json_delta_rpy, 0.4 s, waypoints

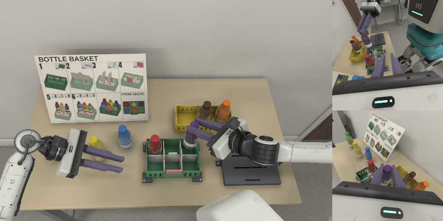R 497 -35 1050, 66 50 -56, 61 -80 1, 29. L 399 222 1045, -18 -84 -51, -98 21 0, 22. Base. Camera 112 141 1812, 51 -10 -85, -15 -99 3

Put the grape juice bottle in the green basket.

{"right": {"position": {"x": -3.0, "y": 0.1, "z": -35.2}, "rotation": {"roll": 0.7, "pitch": 0.0, "yaw": 0.1}, "grip": 0.00}, "left": {"position": {"x": -0.1, "y": 0.0, "z": 0.0}}}
